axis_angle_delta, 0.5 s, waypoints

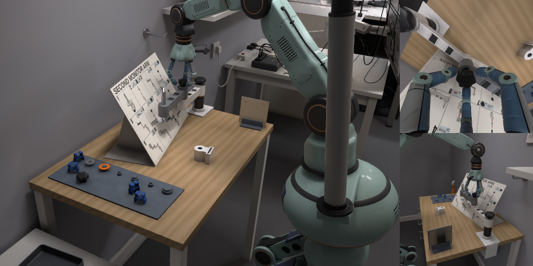R 536 -177 981, 0 -1 -100, -21 98 -1, 43, tips 0 -30 146, 26 15 146, -25 15 147. Base. Camera -130 1076 1529, 37 -80 -48, -90 -44 5

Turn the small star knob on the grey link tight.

position: 0.0 0.0 -0.1; rotation: 0.00 0.02 1.00 49.5; gripper: 3.5; thumb: 0.0 0.4 0.0; index: -0.3 -0.2 0.0; middle: 0.4 -0.3 0.0
